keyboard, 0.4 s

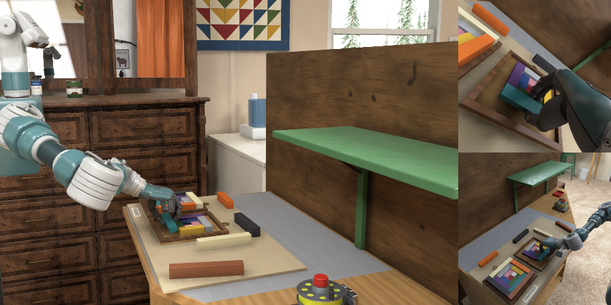R -192 466 1370, 24 97 9, 92 -25 30, 21, tips 15 28 124, 24 64 125, 7 64 125, -10 43 56, -22 42 51. Base. Camera 517, 0 19 98, 100 1 0

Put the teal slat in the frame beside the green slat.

> d3 f9 w1 x15 thumb 0 3 -1 middle -1 -1 -1
